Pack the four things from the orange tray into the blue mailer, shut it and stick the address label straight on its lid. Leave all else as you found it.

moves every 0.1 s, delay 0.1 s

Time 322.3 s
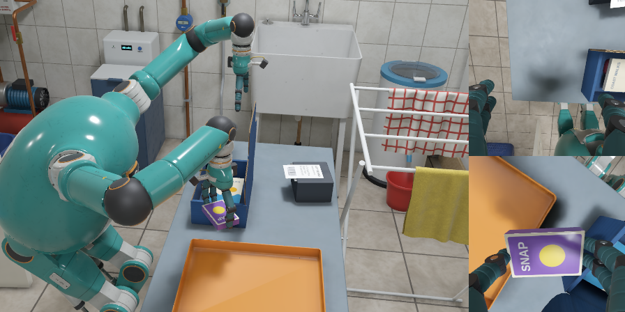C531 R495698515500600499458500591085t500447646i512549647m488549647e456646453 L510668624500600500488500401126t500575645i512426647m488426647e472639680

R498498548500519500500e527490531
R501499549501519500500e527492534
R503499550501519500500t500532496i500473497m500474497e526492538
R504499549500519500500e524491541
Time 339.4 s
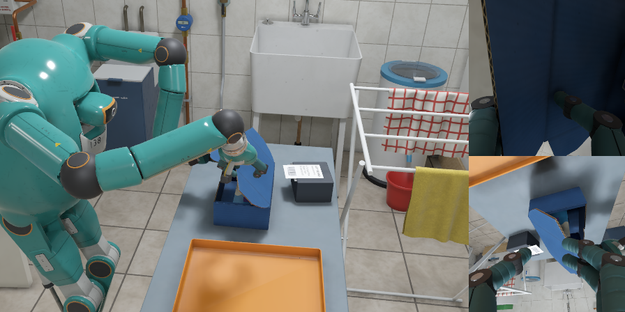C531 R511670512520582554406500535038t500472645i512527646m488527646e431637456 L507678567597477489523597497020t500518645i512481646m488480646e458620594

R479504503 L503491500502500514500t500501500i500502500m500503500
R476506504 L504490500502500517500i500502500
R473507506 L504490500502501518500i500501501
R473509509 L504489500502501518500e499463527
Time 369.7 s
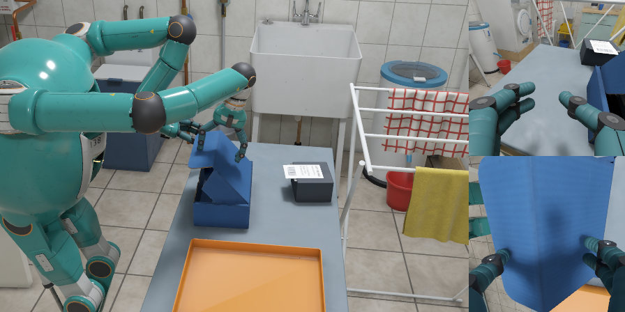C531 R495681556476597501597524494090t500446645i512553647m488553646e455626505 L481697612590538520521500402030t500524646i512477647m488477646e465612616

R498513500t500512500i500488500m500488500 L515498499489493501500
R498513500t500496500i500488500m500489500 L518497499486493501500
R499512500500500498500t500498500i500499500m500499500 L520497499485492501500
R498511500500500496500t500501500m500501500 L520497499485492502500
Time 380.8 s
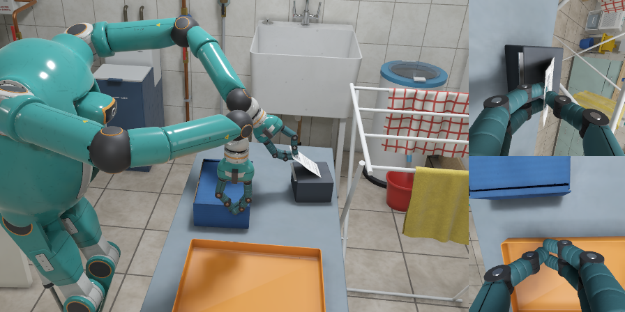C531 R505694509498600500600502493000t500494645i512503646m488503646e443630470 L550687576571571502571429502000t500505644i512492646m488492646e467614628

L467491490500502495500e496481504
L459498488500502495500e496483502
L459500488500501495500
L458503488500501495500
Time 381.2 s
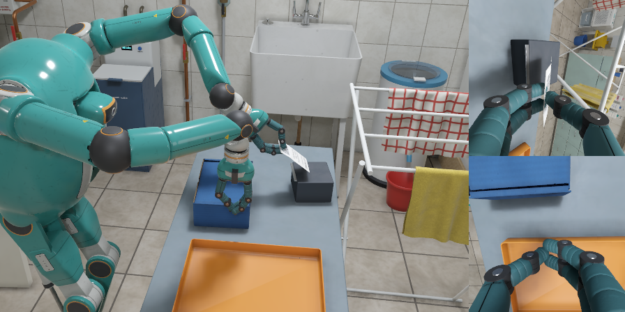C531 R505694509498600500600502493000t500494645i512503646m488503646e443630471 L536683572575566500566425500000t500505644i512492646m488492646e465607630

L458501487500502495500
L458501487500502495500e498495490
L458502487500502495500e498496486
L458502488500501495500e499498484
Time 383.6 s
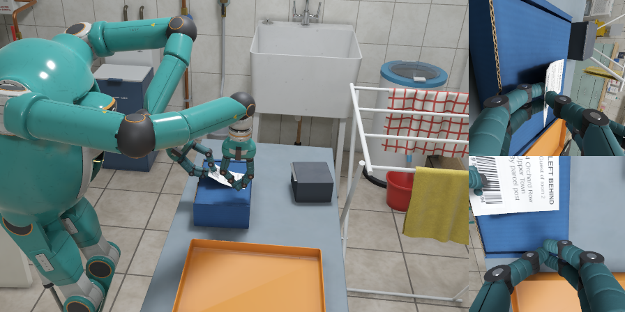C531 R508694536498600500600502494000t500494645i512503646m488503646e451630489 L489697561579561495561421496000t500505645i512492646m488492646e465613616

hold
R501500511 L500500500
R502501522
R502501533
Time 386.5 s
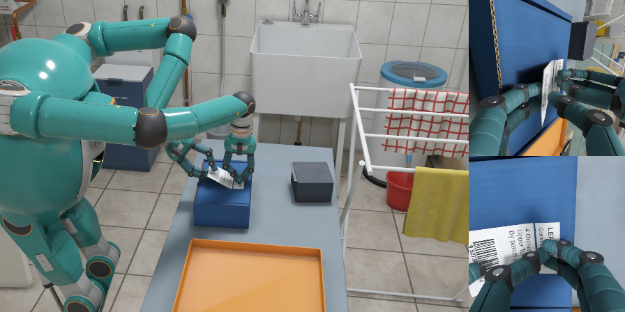C531 R509703557499600500600501494000t500495644i512502645m488502645e455637508 L489697561579561495561421496009t500512645i512486646m488487646e465613616

Lt500502500i500498500m500495500
Lm500496501
L499500500
L496499500500501501500m500500501
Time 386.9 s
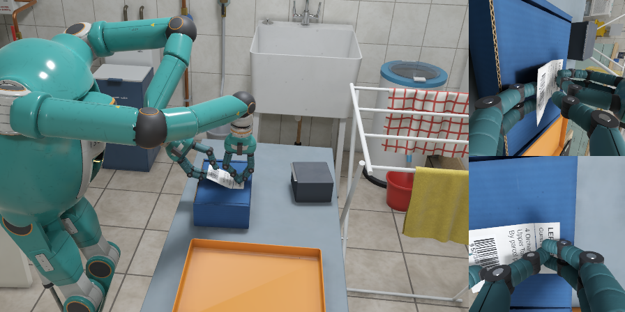C531 R509703557499600500600501494000t500495644i512502645m488502645e455637508 L489697561579561495561421496016t500515645i512483647m488481646e465613616

L494499500500500502500m500504500
L493499500501500502500
Ri500495498 L491498501501500502500i500502499m500504500
L489497501500500503500m500503499
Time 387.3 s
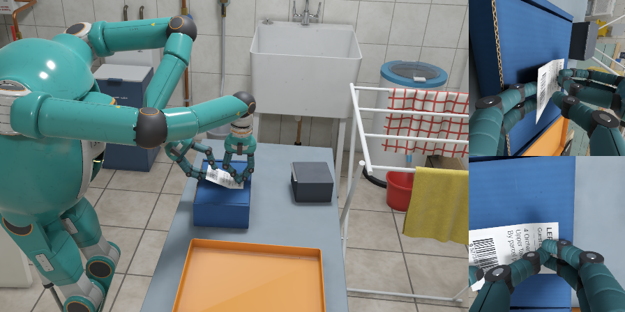C531 R509703557498600500600502494000t500495644i512502645m488501645e455637508 L488697561578563495562422495015t500515645i512483647m488483648e465613617

L488497502500500503500
R501506499 L490496504500500503500i500501500
L494496508500500504500i500502500e499491508
L497496512500500504500e499489513
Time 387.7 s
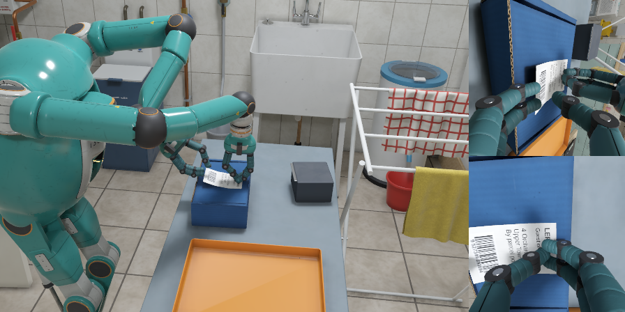C531 R509703557499600501600501494000t500495644i512502645m488501645e455637508 L483695563575566495566425495013t500515645i512484647m488486646e465610619

L498495514500500504500i500501500e500490516
L498495514500500504500
L499496511500500503500
hold
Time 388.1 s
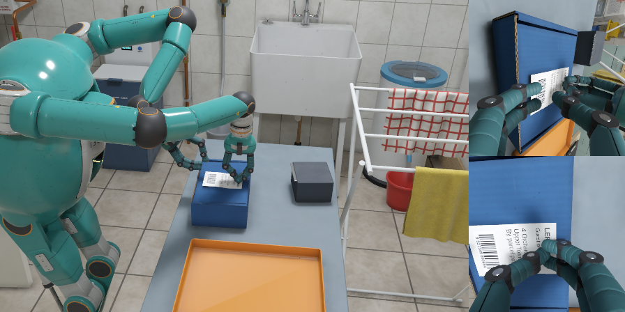C531 R509703557498600500600502494000t500495644i512502645m488501645e455637508 L481693569571570495570429495012t500515645i512486647m488486646e465607625

hold
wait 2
L501501500
L502501500
L502501500
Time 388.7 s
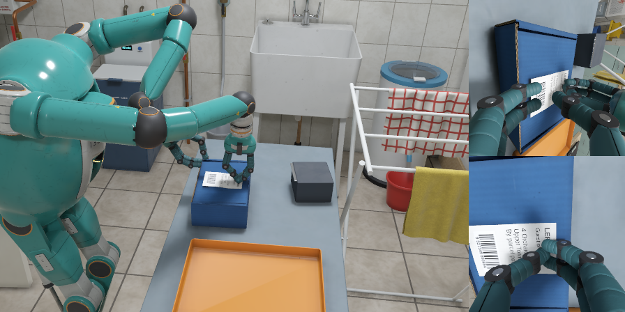C531 R509703557498600500600502494000t500495644i512502645m488501645e455637508 L481693569571570495570429495012t500515645i512486647m488486646e465607626

hold
hold
R493505499e499498493 L502495509501500504500t500509500i500491500m500491500
R485504500 L503488518501500507500t500517500i500484500m500483500
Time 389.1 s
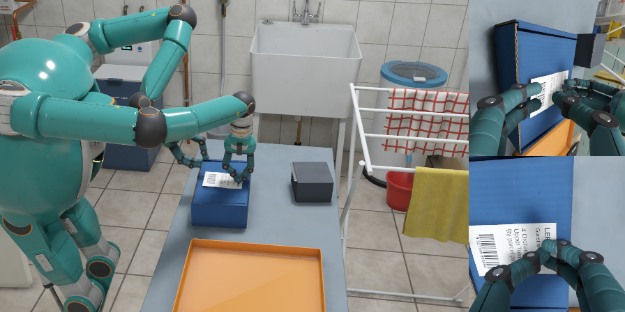C531 R508703557499600501600501494000t500496644i512502645m488501645e455636507 L482692571569572495572431495016t500517645i512484647m488484646e465605628

R480504500499500500500 L501483527500500507500m500485500
R479504501 L499482533500500506500t500509500e489479542
R480504500 L499482536e486480540
R480504500 L498485534
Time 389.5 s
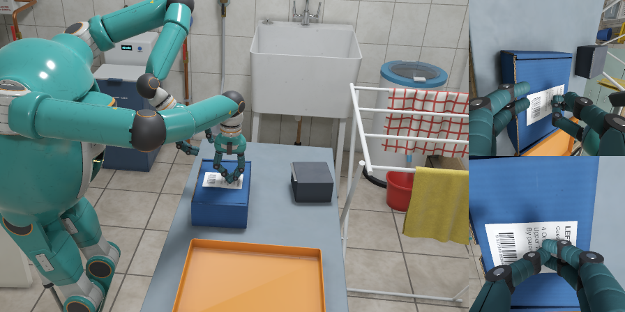C531 R501703558500600500600500494000t500496644i512502646m488502646e454635501 L481685584563577495577437495044t500531645i512470647m488470647e460597645

R480505500 L498490527
R479505500 L499493518
R480504500t500507497 L500496509501500500500
R480504500
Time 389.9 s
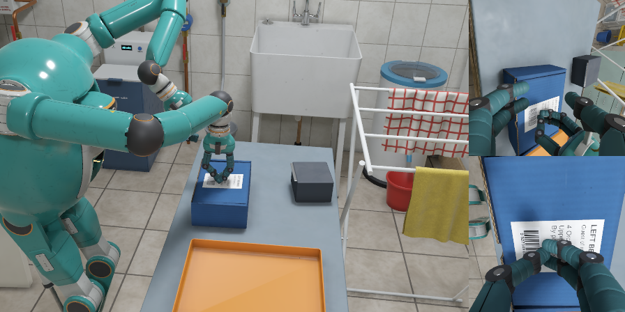C531 R492704558500600500600500494000t500496644i512502646m488502646e453636496 L481681592563577495577437495045t500532645i512470647m488470646e457594655

R481504500 L500501500
R483504500
R496504500
R510503499
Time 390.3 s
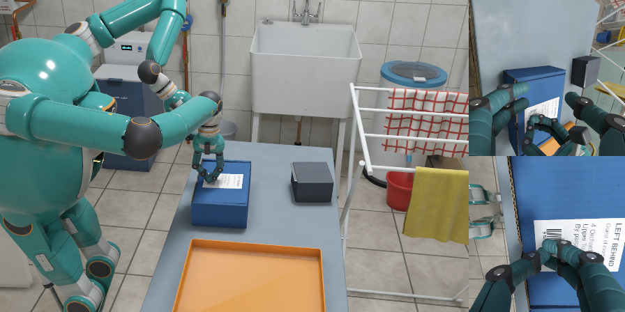C531 R487704559499600500600501494000t500496644i512502645m488501645e453636494 L480681592563578496577437494045t500532645i512470647m488470646e457594655

R519503499
R522503498
R522503498
R521503498t500507497
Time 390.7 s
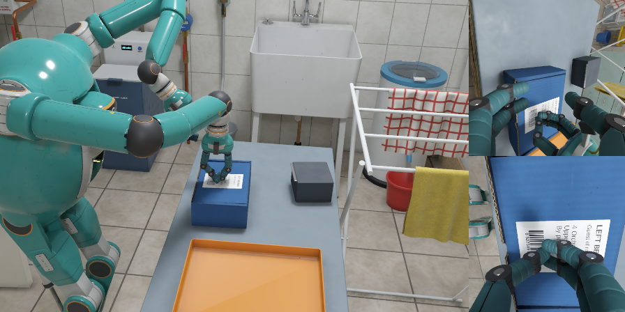C531 R495704558499600500600501494000t500496644i512502645m488501645e454636498 L480681592563578496577437494045t500532645i512470647m488470646e457594655

R521503499
R522503499
R521503499m500496498
R518503498
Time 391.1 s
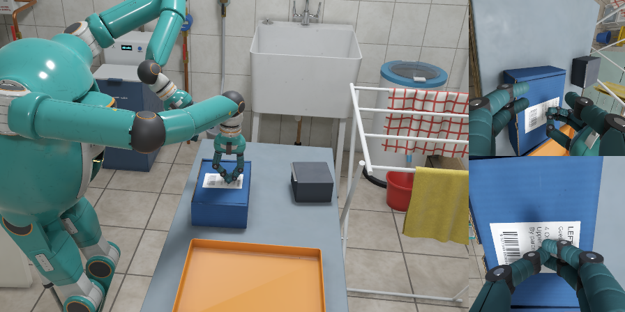C531 R504703558498600500600502494000t500496644i512502645m488501645e455637504 L480681592563578496577437494045t500532645i512470647m488470646e457594655

R512503499
hold
hold
hold
R501493499t500504498i500498499m500498499e501492498
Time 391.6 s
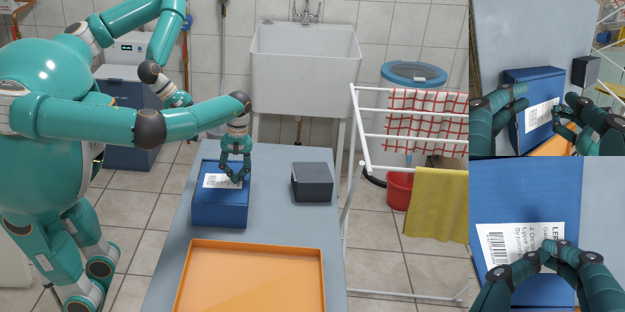C531 R507703558499600500600501494000t500495644i512502645m488501645e455637506 L480681592563578496577437494045t500532645i512470647m488470646e457594655

R499482498t500494500i500508501m500508501
R492471495t500482501i500519501m500519501
R482468489t500479502i500520501m500519501
R473473483t500484501i500517501m500517501
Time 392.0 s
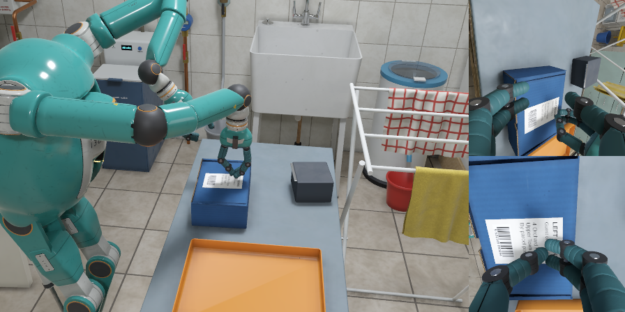C531 R504695556499600500600501494010t500485645i512513646m488512646e454630500 L481681592563577496577437495045t500532645i512470647m488470646e457594655

R468478480i500509500m500510500
R468482480m500505500
R470484482e489487470
R476487486
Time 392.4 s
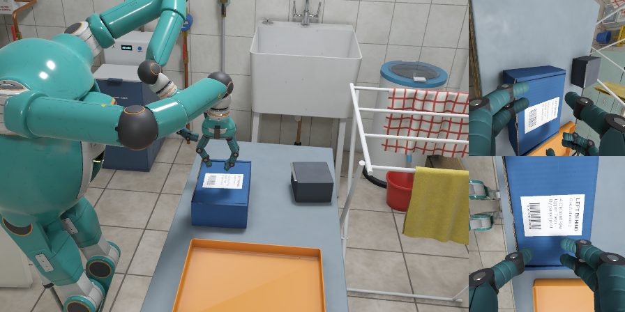C531 R491685548500600500600500494034t500474646i512525647m488525647e450625485 L481681592563578496577437494045t500532645i512470647m488470646e457594655

R484490490
R492496495 L500501500
hold
hold
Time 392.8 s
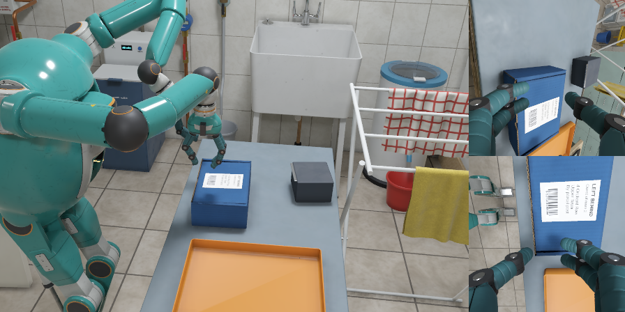C531 R485682544499600500600501494034t500474646i512525647m488525647e448623481 L481682592563578496577437494045t500532645i512470647m488470646e457594655

hold
hold
hold
hold
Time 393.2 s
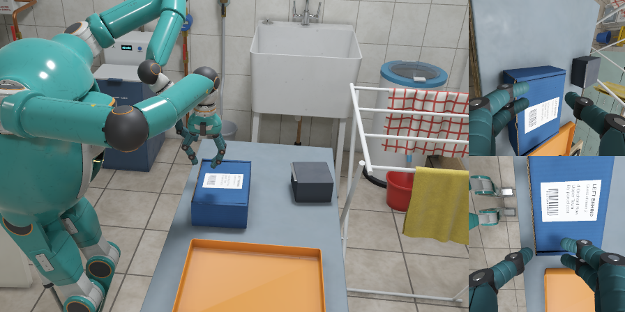C531 R485682545499600500600501494034t500474646i512525647m488525647e448623481 L481681592563578496577437494045t500532645i512470647m488470646e457594655

hold
hold
hold
hold
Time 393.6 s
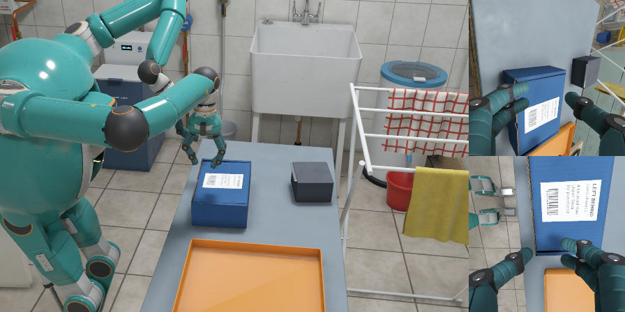C531 R485682545499600500600501494034t500474646i512525647m488525647e448623481 L481681592563578496577437494045t500532645i512470647m488470646e457594655

done
